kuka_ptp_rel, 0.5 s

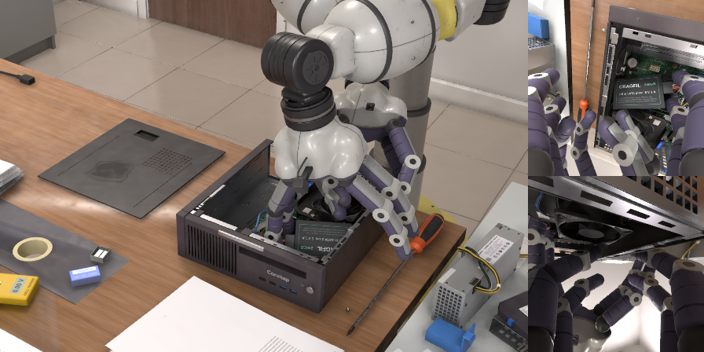R joints 89 -13 -110 65 32 -42 -9, 892 376 119, 73 47 -50, -56 83 -5, 50, tips 30 -38 235, 29 38 235, -29 38 235, -29 -37 234. L joints 85 6 -80 22 -111 101 -59, 942 367 75, -15 23 -96, 26 -93 -26, 202, tips 30 115 235, 29 -115 234, -29 -115 235, -29 116 235. Torso joints 587. Camera 1924 924 930, -67 -50 -55, -61 79 2

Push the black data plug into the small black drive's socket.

R: PTP_REL {A1 -0.36, A2 0.01, A3 -0.10, A4 -0.53, A5 -0.19, A6 0.43, A7 -0.13}
R: GRIP(50.1)
L: GRIP(201.2)
